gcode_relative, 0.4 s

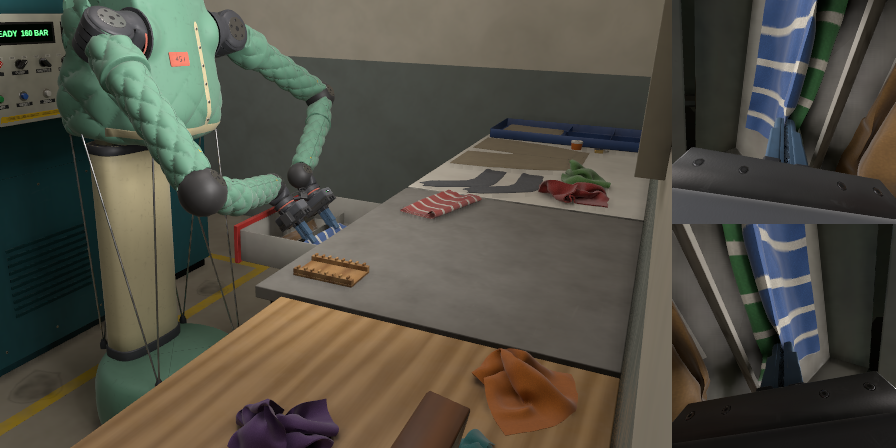R 496 139 700, 68 4 -73, 73 4 68, 3. L 487 296 700, 68 -5 -73, -73 -4 -68, 3. Base. Camera 1506 -1450 1393, -48 82 -32, 86 51 2

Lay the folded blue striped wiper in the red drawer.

T1 G91 G1 X-0.1 Y0.5 Z-0.5 A0.0 B0.0 C0.0 S18.1
T2 G91 G1 X-0.1 Y0.5 Z0.5 A0.0 B0.0 C0.0 S17.9
